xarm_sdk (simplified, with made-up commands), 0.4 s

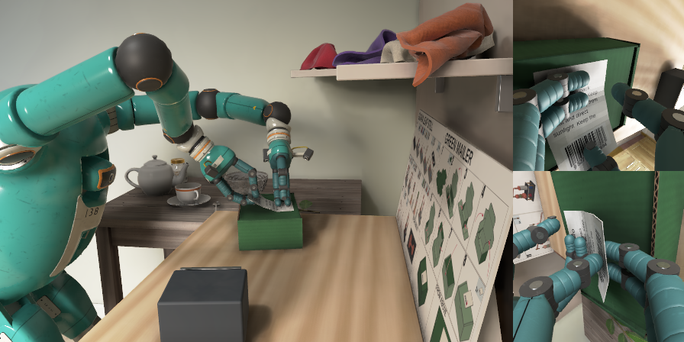R 533 -30 914, 71 3 -70, -70 5 -71, 0, tips 0 -4 144, 12 9 148, -12 12 147. L 604 -38 906, 4 -64 -77, 3 -77 64, 21, tips 0 21 146, 12 -16 146, -12 -17 146. Base. Camera 595 -1070 1192, -5 98 -21, 100 4 -4
right.set_servo_cartesian([533.4, -30.3, 913.8, -134.6, 3.4, -90.9])
right.set_gripper_position(0)
right.move_thumb(0.0, -4.2, 144.1)
right.move_index(11.5, 9.5, 148.0)
right.move_middle(-11.5, 11.5, 147.5)
left.set_servo_cartesian([604.1, -38.1, 906.0, 140.3, -0.4, 2.9])
left.set_gripper_position(140)
left.move_thumb(0.0, 21.1, 145.6)
left.move_index(11.5, -16.4, 145.6)
left.move_middle(-11.5, -17.1, 145.9)
base.move(0.0, 0.0, 0.0)

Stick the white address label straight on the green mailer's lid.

right.set_servo_cartesian([539.3, -30.9, 915.7, -145.0, 1.7, -90.1])
right.set_gripper_position(142)
right.move_thumb(0.0, -18.3, 145.1)
right.move_index(11.5, 21.9, 146.4)
right.move_middle(-11.5, 21.8, 146.4)
left.set_servo_cartesian([603.2, -38.1, 898.6, 140.1, 0.1, 2.7])
left.set_gripper_position(208)
left.move_thumb(0.0, 21.2, 145.6)
left.move_index(11.5, -27.8, 148.7)
left.move_middle(-11.5, -26.2, 147.9)
base.move(0.1, -0.2, 0.0)
